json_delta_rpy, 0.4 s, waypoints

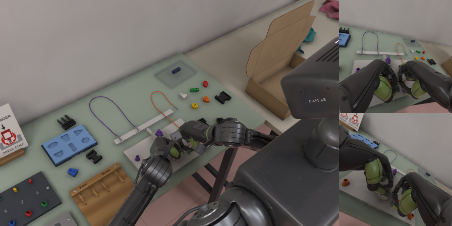R 378 -30 34, 16 15 -98, 99 0 16, 0, tips 18 38 107, 19 52 108, 7 46 62, -10 43 56, -22 42 51. L 374 -7 52, -10 -79 -60, -99 0 16, 0, tips 17 -41 105, 19 -50 107, 7 -45 63, -10 -43 56, -22 -42 51. Base. Camera -49 461 901, 48 -47 -74, -63 -77 8

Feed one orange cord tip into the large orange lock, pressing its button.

{"right": {"position": {"x": 0.2, "y": 2.9, "z": 0.8}, "rotation": {"roll": -0.1, "pitch": 0.0, "yaw": 0.0}, "thumb": {"thumb_x": 0.6, "thumb_y": 4.1, "thumb_z": -1.6}, "index": {"index_x": 0.6, "index_y": -5.9, "index_z": -4.0}, "middle": {"middle_x": 0.0, "middle_y": 0.0, "middle_z": -0.1}, "ring": {"ring_x": -0.2, "ring_y": 0.3, "ring_z": 0.5}, "little": {"little_x": 0.3, "little_y": 0.0, "little_z": -0.1}}, "left": {"position": {"x": -0.4, "y": 0.4, "z": -2.0}, "rotation": {"roll": 0.1, "pitch": 0.2, "yaw": 0.0}, "thumb": {"thumb_x": 4.0, "thumb_y": -20.7, "thumb_z": -15.0}, "index": {"index_x": 5.0, "index_y": 19.1, "index_z": -16.1}, "middle": {"middle_x": -0.1, "middle_y": 0.7, "middle_z": 0.1}, "ring": {"ring_x": -0.1, "ring_y": -0.1, "ring_z": -0.1}, "little": {"little_x": 0.4, "little_y": -0.1, "little_z": -0.1}}, "base": {"forward": 0.0, "left": 0.2, "turn_left": 0.0}}
